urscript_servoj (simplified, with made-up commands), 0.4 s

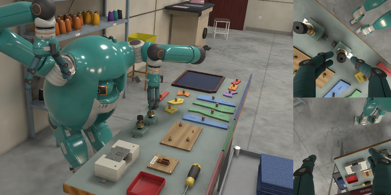R joints 79 139 -26 112 -44 105 109, 285 -419 1126, 0 0 -100, 0 100 0, 126, tips 0 -75 146, 12 74 147, -12 74 147. L joints 114 47 -61 120 -79 99 -118, 376 29 937, 0 -2 -100, -80 60 -1, 43, tips 0 30 145, 12 -29 147, -12 -30 146. Torso joints 381. Base. Camera 1158 -962 1495, -58 71 -39, 76 65 6
right: servoj([1.3741, 2.4194, -0.4557, 1.9539, -0.7701, 1.8407, 1.9004])
right: rq_move(0)
right: set_thumb([0.000, -0.075, 0.146])
right: set_index([0.012, 0.074, 0.147])
right: set_middle([-0.012, 0.074, 0.147])
left: servoj([1.9965, 0.8200, -1.0678, 2.0931, -1.3817, 1.7217, -2.0512])
left: rq_move(169)
left: set_thumb([0.000, 0.030, 0.145])
left: set_index([0.012, -0.029, 0.147])
left: set_middle([-0.012, -0.030, 0.146])
set_torso([0.381])
set_base([0.000, 0.000, 0.0000])

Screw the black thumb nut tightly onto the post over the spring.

right: servoj([1.3753, 2.4203, -0.4552, 1.9534, -0.7695, 1.8419, 1.9002])
left: servoj([2.1201, 0.8623, -1.0552, 2.0419, -1.2519, 1.7447, -2.0834])
left: rq_move(164)
left: set_thumb([0.000, 0.031, 0.145])
left: set_index([0.012, -0.030, 0.146])
left: set_middle([-0.012, -0.031, 0.146])
